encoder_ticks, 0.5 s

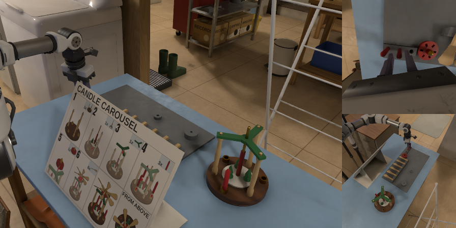R joints -85 90 95 75 91 75 -11, 690 466 93, 16 6 -99, 35 -94 0, 29. Torso joints 675. Base. Camera 199 -473 685, 60 57 -56, 71 -70 5
1083,3074,3131,2901,3078,2906,1921,29,675,0,0,2048

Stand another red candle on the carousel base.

1083,3068,3135,2901,3083,2899,1920,0,675,0,0,2048
